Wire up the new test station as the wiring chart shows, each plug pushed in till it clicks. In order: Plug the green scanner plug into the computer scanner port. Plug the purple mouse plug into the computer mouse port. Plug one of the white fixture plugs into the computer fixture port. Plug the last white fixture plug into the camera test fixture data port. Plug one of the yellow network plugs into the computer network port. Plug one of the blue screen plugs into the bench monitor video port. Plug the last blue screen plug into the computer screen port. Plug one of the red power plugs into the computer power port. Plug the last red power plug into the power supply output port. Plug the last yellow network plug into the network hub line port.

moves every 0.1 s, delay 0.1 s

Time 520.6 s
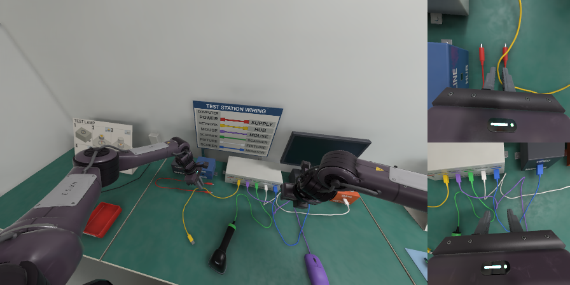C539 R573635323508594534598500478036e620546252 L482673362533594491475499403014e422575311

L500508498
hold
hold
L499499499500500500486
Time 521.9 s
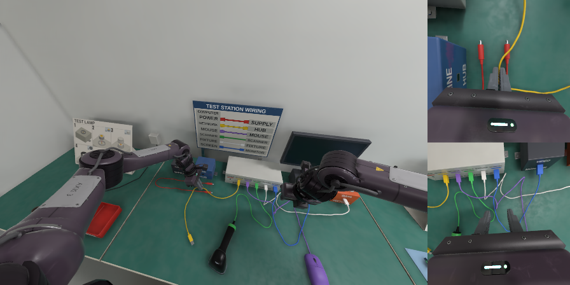C539 R573635323508594534598500478036e620546252 L482675361533594491475499403002e421575311

L498489480501496500500e479494494
L498494472500496499500e478499492
L498500470499496499500e480505489
L499506472499496500500e485506490
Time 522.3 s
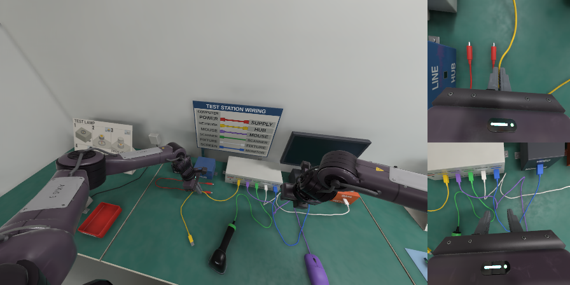C539 R573635323508594534598500478036e620546253 L481673351534594494481500402002e411574307

L499509480500496500500
L500509488500497500525
L500506494
hold
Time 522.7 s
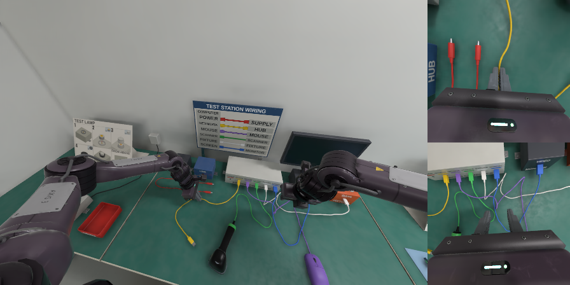C539 R573635323508594534598500478036e620546253 L481676345534594495485500401008e407576305

L500499499
hold
hold
L500497499
L500488499
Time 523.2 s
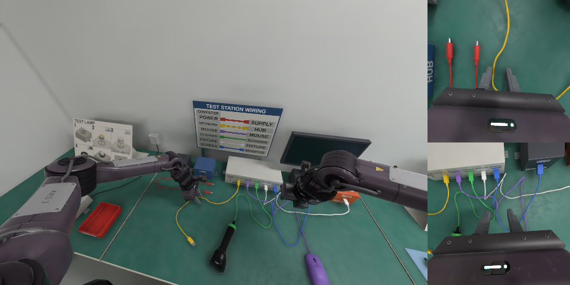C539 R573635323508594534598500478036e620546253 L481676345534594495485500401027e407576305

L500477502
L505472512
L511474521
L513483524
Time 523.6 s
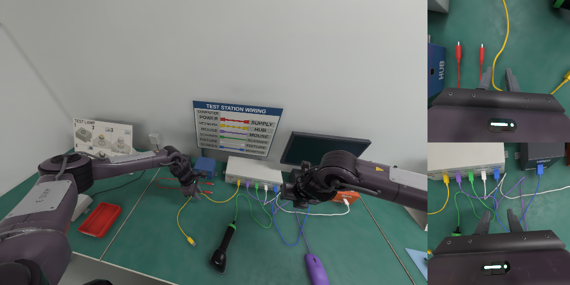C539 R573635323508594534598500478036e620546253 L483667349534594495485500401027e409572307

L511494521
L506499512
L502499503
hold
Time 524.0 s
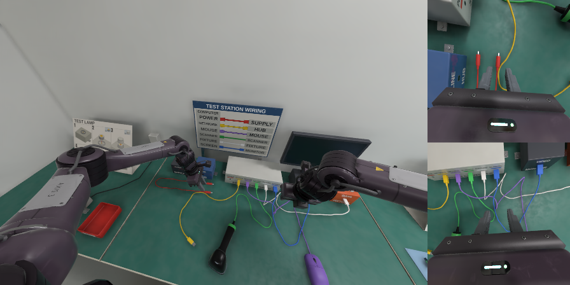C539 R573635323508594534598500478036e620546252 L486664357534594495485500401027e414572309

hold
hold
hold
hold
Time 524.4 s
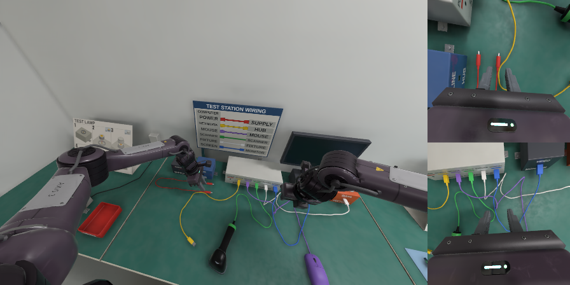C539 R573635323508594534598500478036e620546252 L487664357534594495485500401027e414572310

L500500499
hold
hold
hold
L505503499500500500489
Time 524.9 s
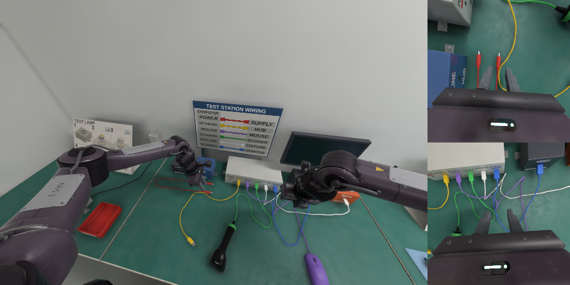C539 R573635323508594534598500478036e620546252 L487664357534594495485500401027e414572310

L512507498
L517510497
L518513497
L514516497
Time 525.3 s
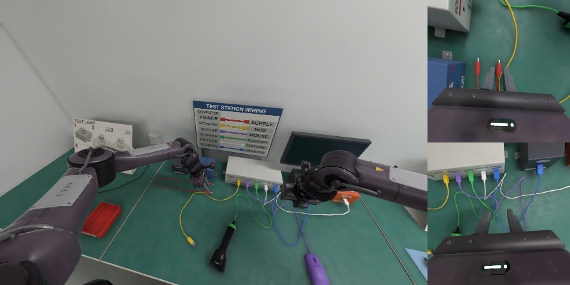C539 R573635323508594534598500478036e620546252 L493669356534594494485499401016e420575311

L509518498
L504516498
L500511498
L495505500e502498500
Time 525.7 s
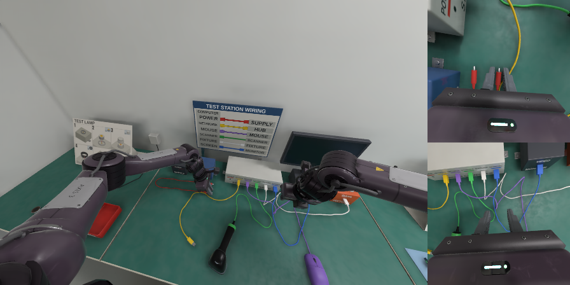C539 R573635323508594534598500478036e620546252 L496676356534594494485500401016e424578311

L491501500e499497500
L489499501
L489499500
L493499500
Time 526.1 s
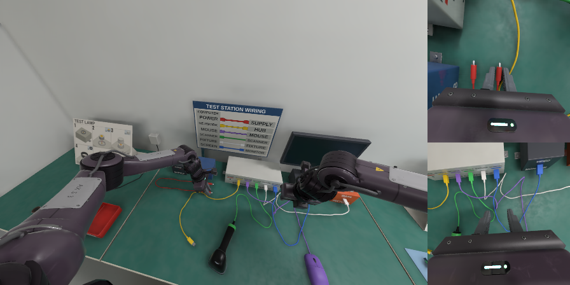C539 R573635323508594534598500478036e620546252 L492677356534594495485500401016e422577311

hold
hold
hold
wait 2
L499498498
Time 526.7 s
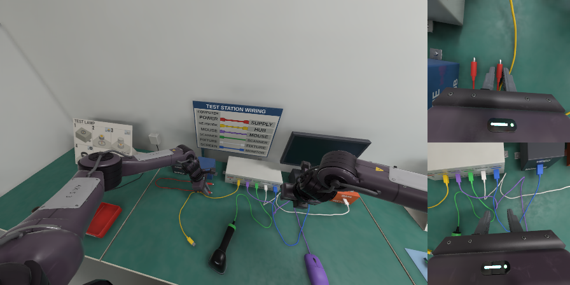C539 R573636323508594534598500478036e620546252 L491677356534594495485500401016e421577311

hold
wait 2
L500500499500500500483
hold
hold
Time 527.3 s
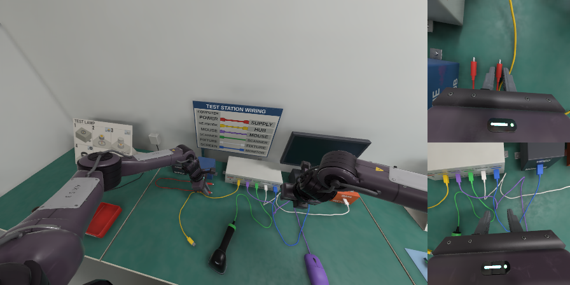C539 R573635323508594534598500478036e620546252 L491676356534594495485500401016e421577311

hold
hold
hold
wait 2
L502487499
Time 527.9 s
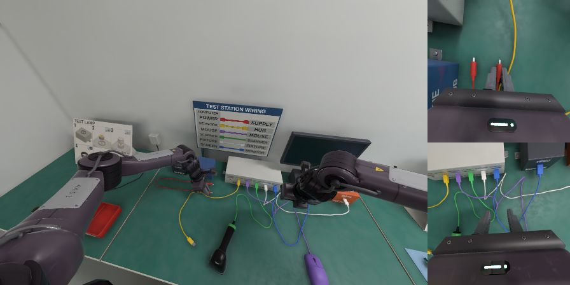C539 R573635323508594534598500478036e620546252 L491676356534594495485500401010e421577311

L505476500501499500500
L508471501501493500500
L510473499500486500500
L512476499500480500500
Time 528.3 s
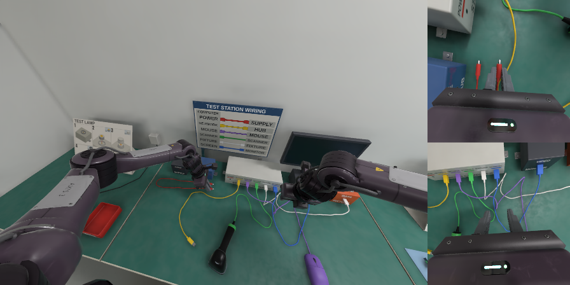C539 R573635323508594534598500478036e620546252 L494665357534594499496500400010e418574311

L513482499500476500500
L514487499499475499500
L516489499499475499500e506502502
L518492498500475500500
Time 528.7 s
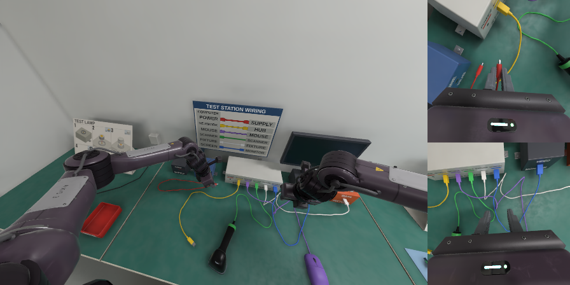C539 R573635323508594534598500478036e620546252 L501659357533594511533499406010e417575310

L519493499501474500500
L519496498500474500500
L519498498500475500500
L519501499500475500500
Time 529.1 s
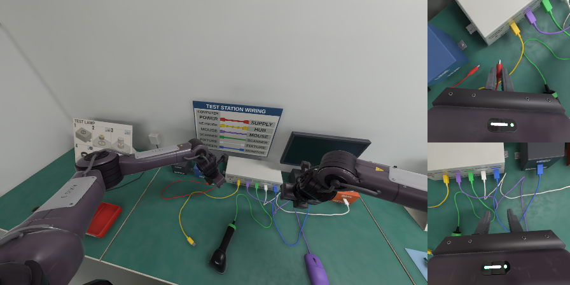C539 R573635323508594534598500478036e620546253 L509657356526594523566500425010e424578312

L519503500500474500500
L518505502500474500500e533506505
L516507504500475500500
L512510506500475500500
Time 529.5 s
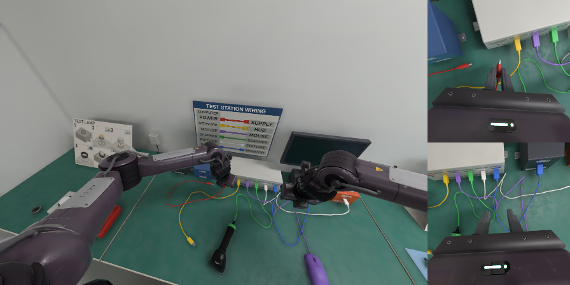C539 R573635323508594534598500478036e620546252 L517660358515594531590499456010e436581313

L509513506500476500500
L505516507500485500500
L502515508
L499509505
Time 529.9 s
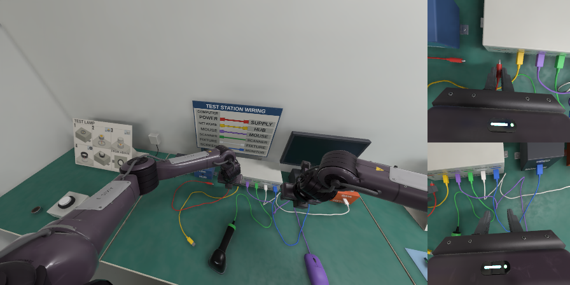C539 R573635323508594534598500478036e620546252 L520666361508594533598500478010e446584312

L499502501
hold
L499499499
L499499500500499500500
L499500503
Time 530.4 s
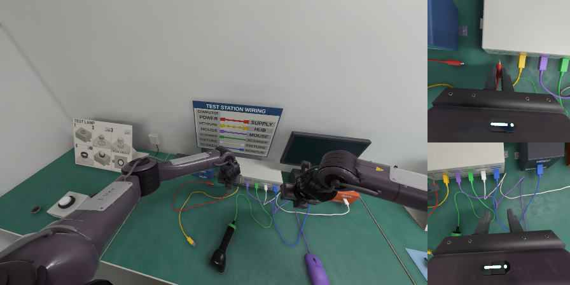C539 R573635323508594534598500478036e620546252 L520667362508594533598499478010e446585312

L500500505
L500500506501500500500
L500499507
L501499507
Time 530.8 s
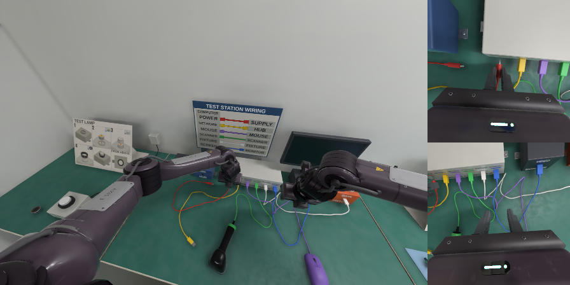C539 R573635323508594534598500478036e620546252 L521668364507594534598500479010e448584312

L501499507
L501499510
L502499514
L502499513
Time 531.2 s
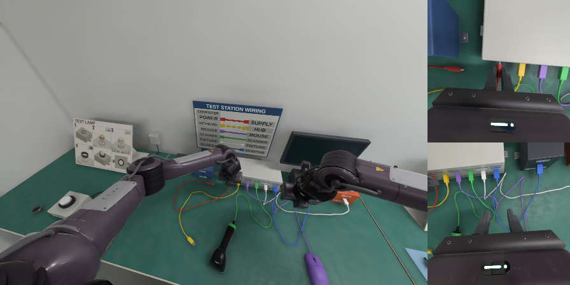C539 R573635324508594534598500478036e620546254 L522668368507594532598500478010e452584313

hold
hold
hold
L500498502
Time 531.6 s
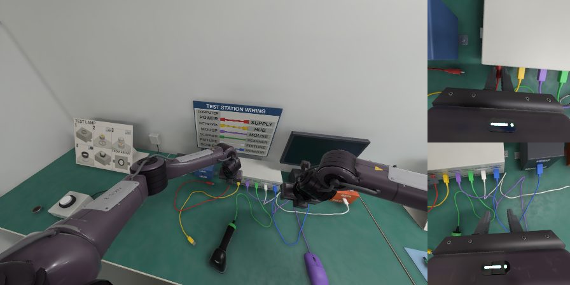C539 R573635324508594534598500478036e620546254 L522668369507595532598500478010e453584313

L499498498
L498498496
hold
hold
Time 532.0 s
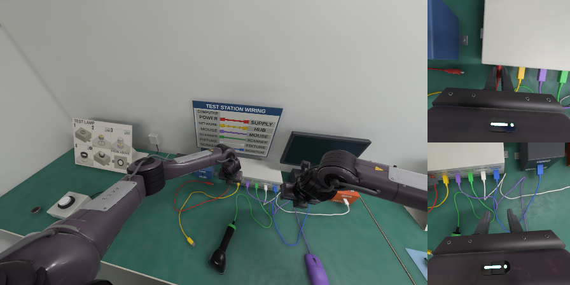C539 R573635323508594534598500478036e620546252 L521668367507594534598500479010e449584311

L499498497500500500518
hold
hold
hold
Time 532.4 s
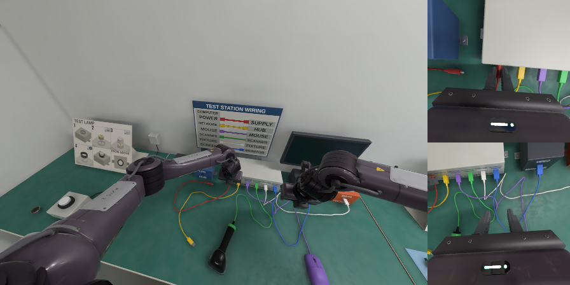C539 R573635323508594534598500478036e620546252 L521668367507594534598500479010e449584312

hold
hold
hold
hold
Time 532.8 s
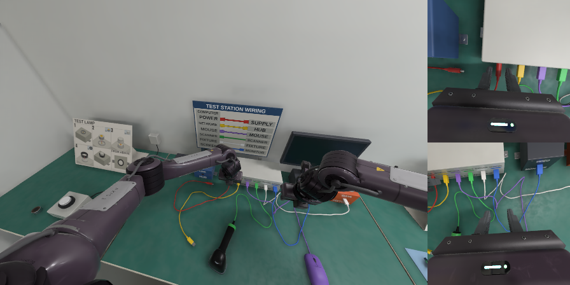C539 R573635323508594534598500478036e620546253 L521667367507594534598500479028e450584312

hold
hold
L492491493500500500490
L485482487500502500500e481491504
